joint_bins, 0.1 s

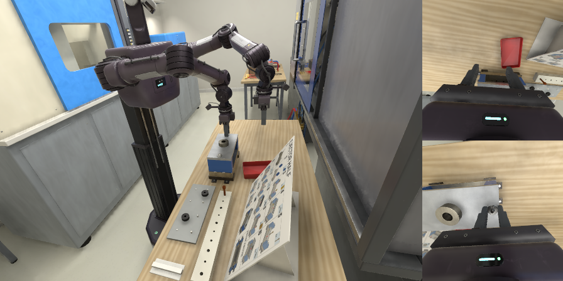R joints 98 -9 -115 86 -64 9 -9, 398 99 139, 0 0 -100, -24 97 0, 22. L joints 108 13 -120 69 -72 25 -21, 589 105 238, 0 0 -100, 25 -97 0, 62. Torso joints 858. Base. Camera 806 -739 624, -45 75 -49, 88 47 -10

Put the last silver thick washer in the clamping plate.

128 130 128 130 129 127 128 78 128 128 128 128 128 128 128 143 128 128 128 128
